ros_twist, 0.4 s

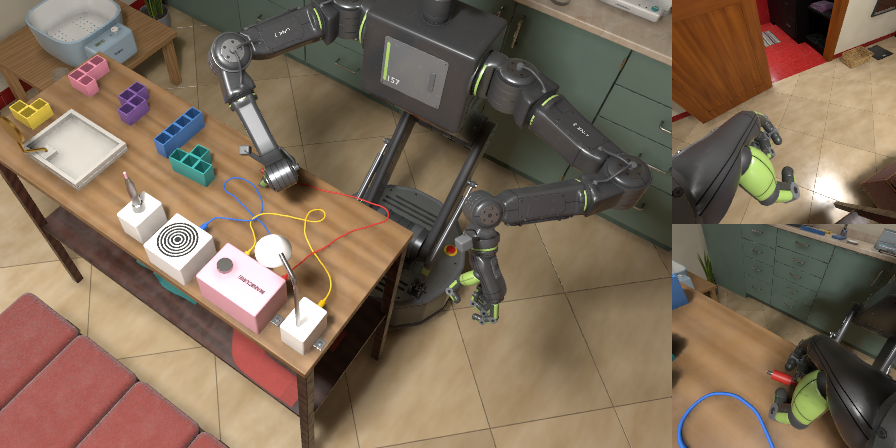R 350 -259 -4, 8 -43 -90, -98 -19 0, 15, tips 17 25 106, 17 68 108, 6 43 74, -10 40 66, -21 39 59. L 498 369 151, 44 -23 -87, -16 -97 17, 21, tips 17 -22 106, 17 -72 107, 7 -43 75, -10 -40 66, -22 -39 59. Base. Camera 1119 429 1277, -48 -29 -83, -55 83 3

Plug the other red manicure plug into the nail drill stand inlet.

right_twist: {linear: {x: 0.000, y: 0.000, z: 0.000}, angular: {x: 0.00, y: 0.00, z: 0.00}}
right_gripper: {position: 0.007}
right_thumb: {thumb_x: 0.000, thumb_y: 0.000, thumb_z: 0.000}
right_index: {index_x: 0.004, index_y: -0.011, index_z: 0.000}
right_middle: {middle_x: 0.000, middle_y: 0.000, middle_z: 0.000}
right_ring: {ring_x: 0.000, ring_y: 0.000, ring_z: 0.000}
right_little: {little_x: 0.000, little_y: 0.000, little_z: 0.000}
left_twist: {linear: {x: 0.000, y: 0.000, z: 0.000}, angular: {x: 0.00, y: 0.00, z: 0.00}}
left_gripper: {position: 0.021}
left_thumb: {thumb_x: 0.000, thumb_y: 0.000, thumb_z: 0.000}
left_index: {index_x: 0.000, index_y: 0.000, index_z: 0.000}
left_middle: {middle_x: 0.000, middle_y: 0.000, middle_z: 0.000}
left_ring: {ring_x: 0.000, ring_y: 0.000, ring_z: 0.000}
left_little: {little_x: 0.000, little_y: 0.000, little_z: 0.000}
cmd_vel: {linear: {x: 0.000, y: 0.000}, angular: {z: 0.000}}
